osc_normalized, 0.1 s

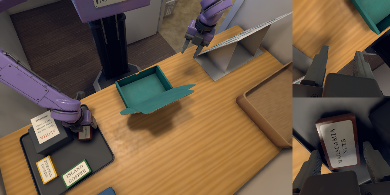R 492 -331 29, 0 0 -100, -35 -94 0, 73. L 443 190 207, 0 -9 -100, -77 -64 5, 44. Base. Camera 748 -216 713, -35 25 -90, 46 89 7

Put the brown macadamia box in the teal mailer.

[-0.004, 0.002, 0.002, 0.003, 0.007, 0.000, -0.49, 0.000, 0.000, 0.000, 0.000, 0.000, 0.000, 0.06, 0.000, 0.000, 0.000]
